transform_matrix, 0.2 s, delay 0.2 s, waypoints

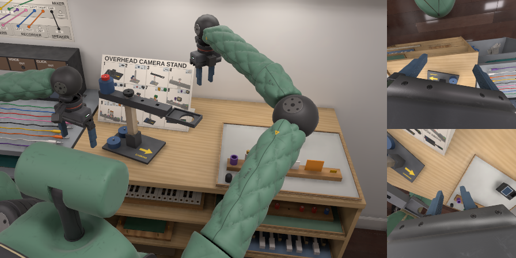R 846 64 294, 0 0 -100, 86 -51 0, 41. L 394 300 237, 0 0 -100, 0 100 0, 110. Base. Camera -276 -446 966, 72 36 -59, 45 -89 2
right matrix: 0.506 0.862 0.004 0.846 0.862 -0.506 0.004 0.064 0.005 0.002 -1.000 0.294; gripper: 0.041
left matrix: -1.000 0.000 -0.002 0.394 0.000 1.000 -0.001 0.300 0.002 -0.001 -1.000 0.237; gripper: 0.110
base: 0.000 0.000 0.000

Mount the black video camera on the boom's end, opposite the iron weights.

right matrix: 0.389 0.921 0.003 0.870 0.921 -0.389 0.003 0.016 0.004 0.001 -1.000 0.277
left matrix: -1.000 0.000 -0.001 0.393 0.000 1.000 0.000 0.300 0.001 0.000 -1.000 0.237
base: 0.000 0.001 0.000
